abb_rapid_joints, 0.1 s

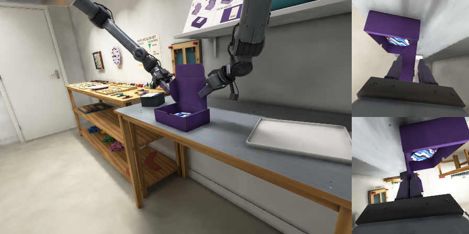R joints 71 38 -124 79 -2 33 51, 467 -98 925, -3 82 -57, -100 -3 1, 7. L joints 72 40 -125 85 -3 27 50, 460 94 932, 0 -80 -60, 100 -2 3, 42. Torso joints 664. Base. Camera -108 -612 1083, 60 74 -31, 76 -65 -9
T_ROB_R: MoveAbsJ [70.6,38.1,-124.3,79.4,-2.1,33.0,51.3], vmax, fine, tool0;
T_ROB_R: g_MoveTo 7.4;
T_ROB_L: MoveAbsJ [72.4,39.7,-125.1,84.6,-2.6,27.2,50.0], vmax, fine, tool0;
T_ROB_L: g_MoveTo 42.5;
Set_torso [664.0];
Set_base [0.0,0.0,0.0];

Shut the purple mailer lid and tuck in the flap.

T_ROB_R: MoveAbsJ [70.4,38.0,-124.4,79.3,-2.1,32.9,51.3], vmax, fine, tool0;
T_ROB_R: g_MoveTo 4.8;
T_ROB_L: MoveAbsJ [79.1,43.0,-124.3,92.5,-11.3,22.0,50.7], vmax, fine, tool0;
